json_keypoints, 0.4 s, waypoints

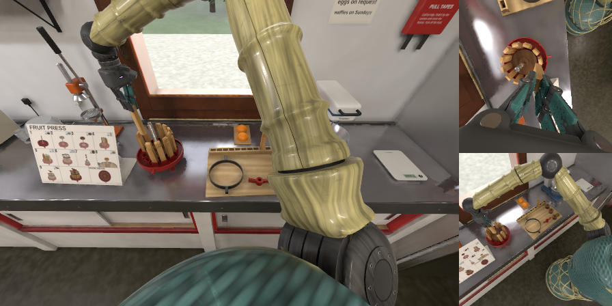R 860 -154 388, -1 -2 -100, -36 93 -1, 11. Base. Head -40 45. Camera 113 -52 752, 54 -45 -71, -64 -77 0
{"arm": {"points": [861.4, -151.7, 507.7, 866.0, -168.2, 387.9, 854.9, -139.4, 387.5]}, "base": [0.0, 0.0, 0.000], "head": [-0.698, 0.785]}

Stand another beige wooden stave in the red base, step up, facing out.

{"arm": {"points": [875.6, -125.2, 456.6, 879.0, -136.5, 336.8, 871.8, -117.7, 336.5]}, "base": [0.0, 0.1, 0.000], "head": [-0.696, 0.785]}
